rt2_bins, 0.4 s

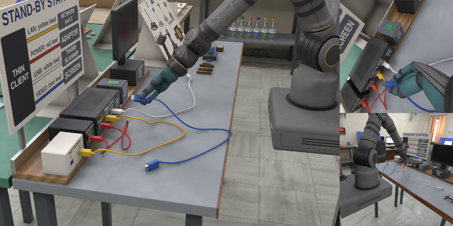R 543 169 98, 55 76 -35, 26 -56 -79, 6, tips 12 28 105, 18 46 105, 4 48 105. Base. Camera 301 1201 552, 14 -89 -43, -99 -16 2

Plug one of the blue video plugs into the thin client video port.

0 135 102 120 175 155 107 255 128 128 128 128 128 128 128 128 128 128 128 128
